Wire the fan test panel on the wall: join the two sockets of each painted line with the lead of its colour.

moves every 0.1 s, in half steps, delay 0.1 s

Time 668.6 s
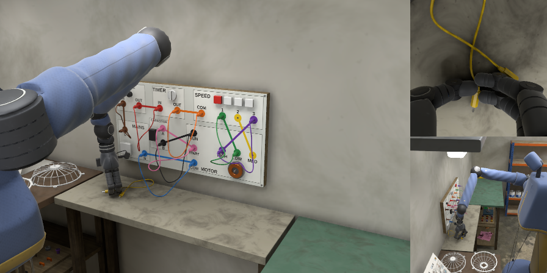C517 R407674629508600497537494407000t500487656i515503658m485510658e458524565

R470464487502510502500t500520487i500484490m500482491
R458446481504518504500t500517489i500485492m500484492
R452430477502528504500t500515491i500488493m500487493
R456418477502540506500t500512493i500490495m500489495
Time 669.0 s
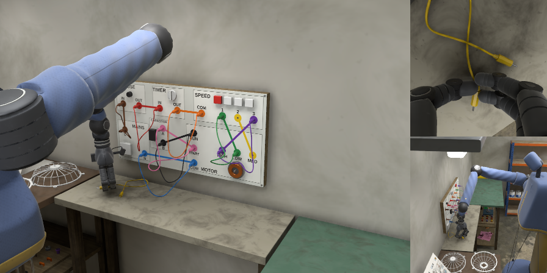C517 R401667627505600498529496404000t500488657i515503659m485510659e460521563

R462408481502550506500t500510495i500492496m500491496e526468479
R474404482502558506500t500508496i500494497m500492497e530468477
R480402482502566506500t500506497i500495498m500494498e537470473
R486400484502570506500t500504498i500497498m500496498
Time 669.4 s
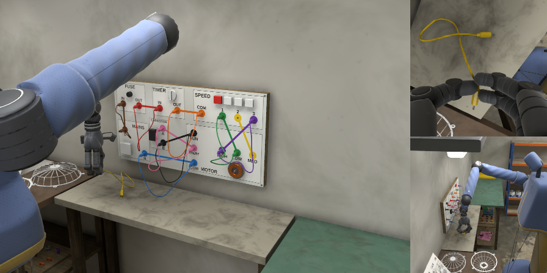C517 R393648623501600499493499400000t500487659i515502660m485510660e465513559

R486400484502570506500t500503498i500498499m500496498
R488398484504570506500
R492398486504566506500t500504498e529468471
R494400490504564504500i500497498m500495498e511440468
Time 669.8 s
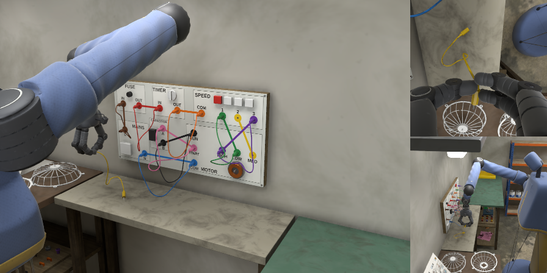C517 R390623619496600504437501422000t500487659i515502660m485511661e476504550

R500400494504560502500e501424464
R506398496506556502500t500506497i500496498m500495497e505436464
R512400498506552502500m500494497e503432458
R516400500504550502500i500496497e493422456
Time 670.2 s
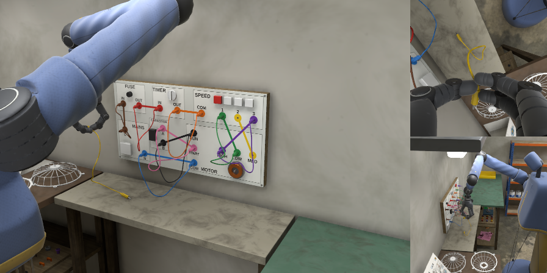C517 R391603618497599510412502453000t500487659i515502660m485510661e476492544

R516400502506550502500t500504498i500498498m500496498e493434460
R516400502506548500500e497450466
R516402500506546500500i500498499e493456472
R514402502506546498500e485452472
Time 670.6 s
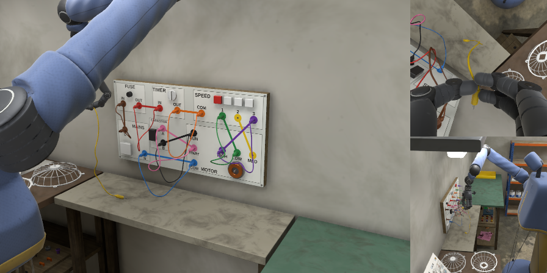C517 R395581618500599515401502489000t500487659i515502660m485510661e475477534

R514408500504546498500e465430463
R512412500504542498500e449412451
R508422500504536496500e445416451
R506444500504526496500e451436461
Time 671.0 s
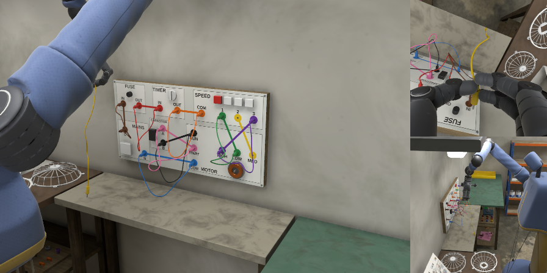C517 R400561619506598518403502524000t500487659i515502660m485510661e468461525

R504466502502516498500e466460475
R502484502e486484490
Re498498500
R498500500500500500500
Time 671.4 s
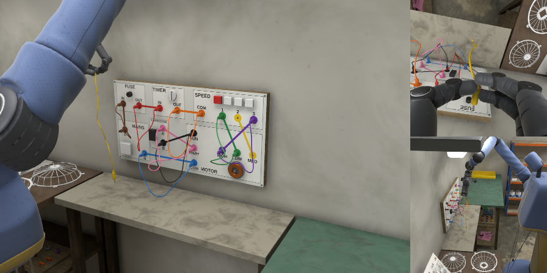C517 R401553619510598518407503537000t500487659i515502660m485510661e460451518

hold
R494498496t500505497i500496497m500495497
hold
Rt500504498i500497498m500496498
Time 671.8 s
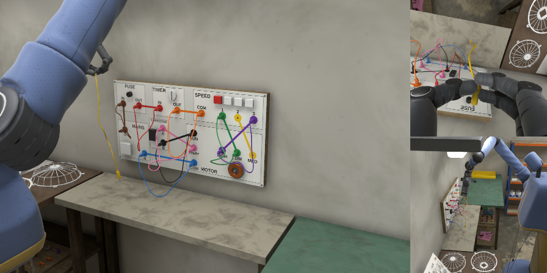C517 R401553619510598518407502537000t500487659i515502660m485510661e460451518

Ri500498499
hold
hold
hold
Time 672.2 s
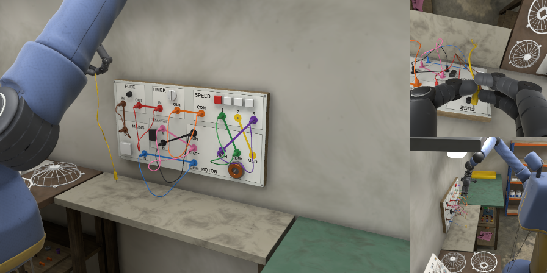C517 R401553619510598518407502537000t500487659i515502660m485510661e460451518

hold
hold
hold
hold
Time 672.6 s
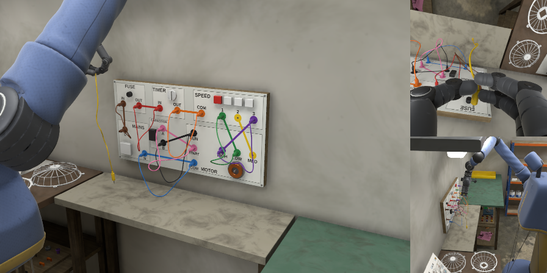C517 R401553619510598518407502537000t500487659i515502660m485510661e460451518

hold
hold
hold
hold
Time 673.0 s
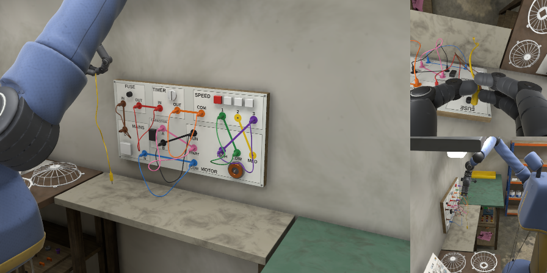C517 R401553619510598518407502537000t500487659i515502660m485510661e460451518

hold
hold
hold
hold
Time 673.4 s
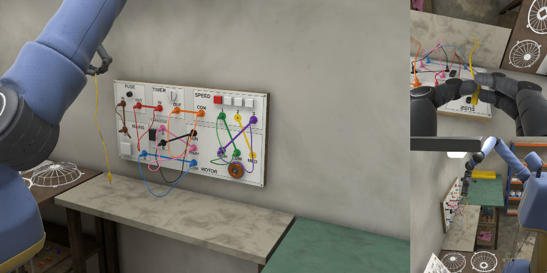C517 R401553619510598518407502537000t500487659i515502660m485510661e460451518

hold
hold
hold
hold
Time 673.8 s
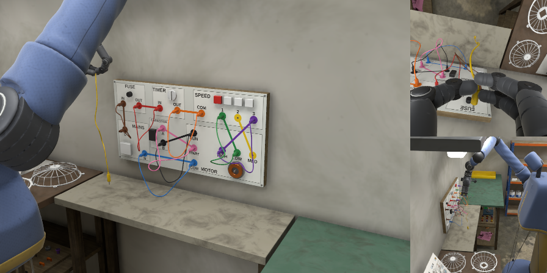C517 R401553619510598518407502537000t500487659i515502660m485510661e460451518

hold
hold
hold
hold
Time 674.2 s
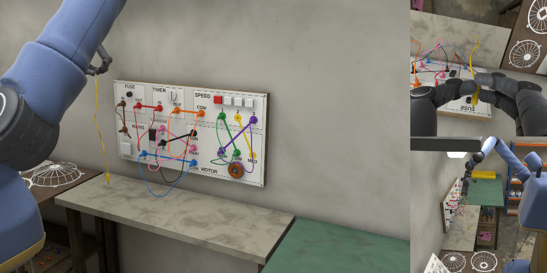C517 R401553619510598518407502537000t500487659i515502660m485510661e460451518

hold
hold
hold
hold
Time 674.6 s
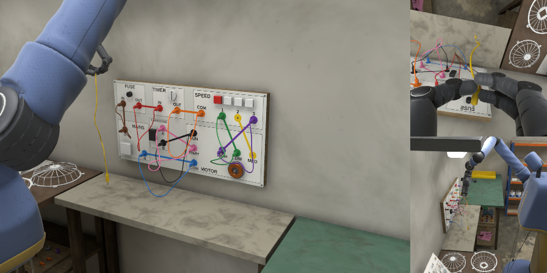C517 R401553619510598518407502537000t500487659i515502660m485510661e460451518

hold
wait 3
R498498498
R502498494
R506498488
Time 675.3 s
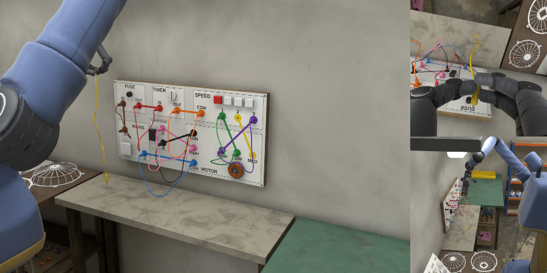C517 R401553619510598518407502537000t500487659i515502660m485510661e461451518

R512498482
R518498474
R527498467
R537498459e539498465
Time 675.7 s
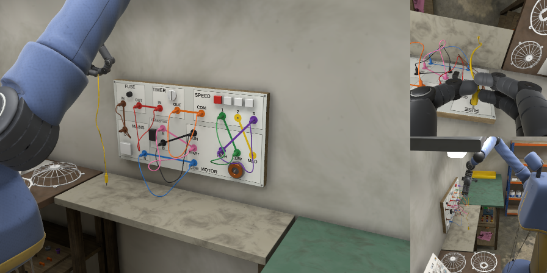C517 R405553615510598518407502537000t500487659i515502660m485510661e465451515

R545498453e545498457
R553496447e555502451
R563498441e563504443
R575500433e569506433
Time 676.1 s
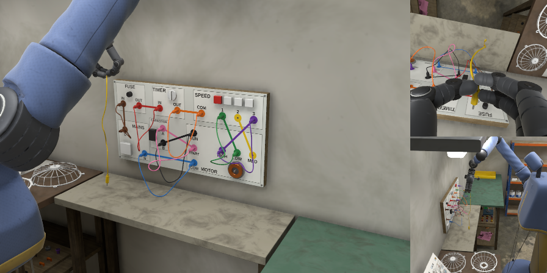C517 R415553605510598519407502537000t500487659i515502660m485510661e475450505

R585498430e573510423
R591498426e576514415
R598498422e574518407
R606498422e574524401
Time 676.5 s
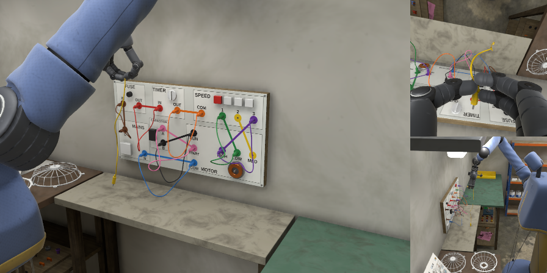C517 R437554587509598519407502537000t500487659i515502660m485510661e496453482

R610498422e570528397
R611498424e566532397
R613498426e562538397
R615498428e556542397
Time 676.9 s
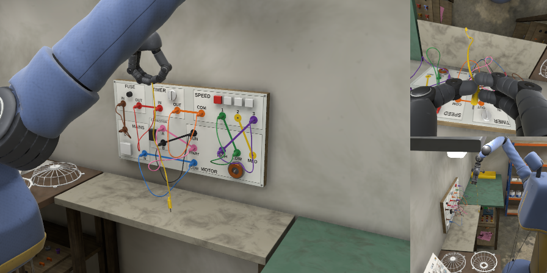C517 R459554572509598519407501537000t500487659i515502660m485510661e508458464

R617498430e548544401
R619496432e544546405
R619496436e540550411
R619496440e534550419
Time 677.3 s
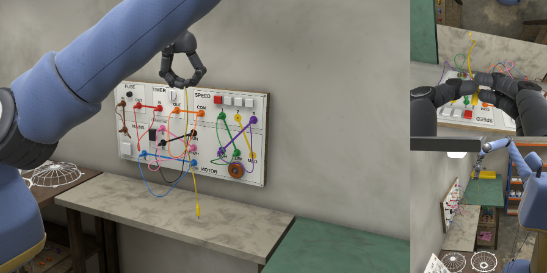C517 R486554557509598519407501537000t500487659i515502660m485510661e519467440

R621498446498502496500e527548429
R621496452e523544440
R619496458e515534448
R613494466e507520458
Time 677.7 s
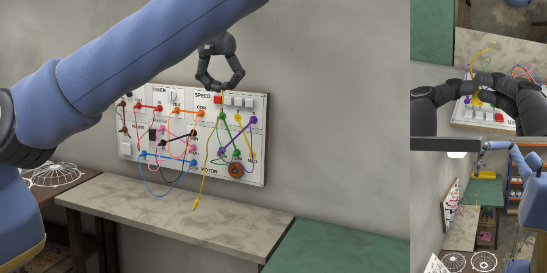C517 R513554545509598519407501537000t500487659i515502660m485510661e526478423

R605496472e503514468
R596494478e500510480
R588494482e502508490
R578494489e504506498
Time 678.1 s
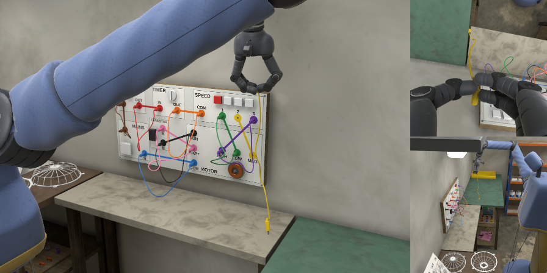C517 R537555539509598519407501537000t500487659i515502660m485510661e527482415

R568494493e504504504
R554494497
R544494501
R532494503
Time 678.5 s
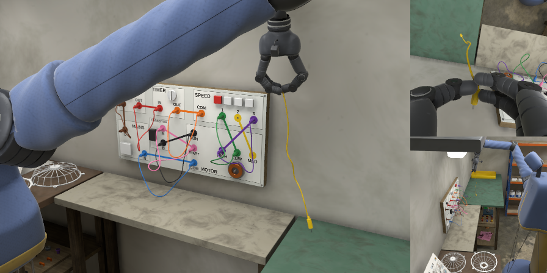C517 R553555537509598519407501537000t500487659i515502660m485510661e527483415

R522494502
R514496500
R506496500
R500496500
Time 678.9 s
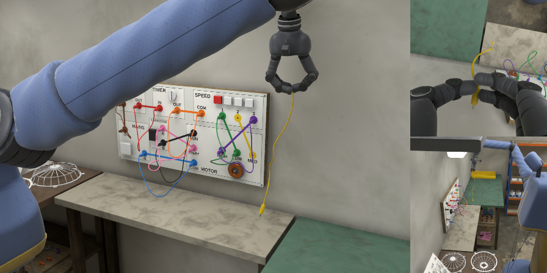C517 R560554537510598519407502537000t500487659i515502660m485510661e528483416

hold
hold
hold
hold
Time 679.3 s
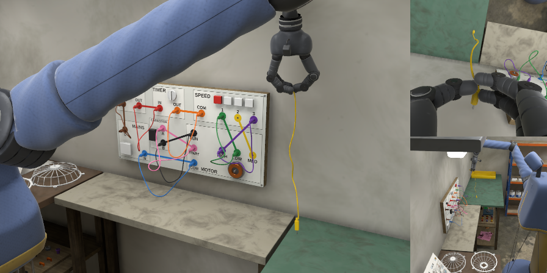C517 R560554538510598519407502538000t500487659i515502660m485510661e528483416

hold
R494496500
hold
hold
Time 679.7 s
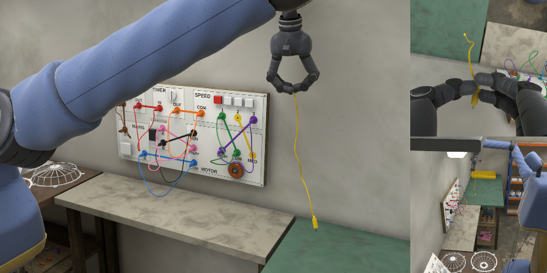C517 R560554538510598519407502538000t500487659i515502660m485510661e528483417

R496496498
hold
hold
hold
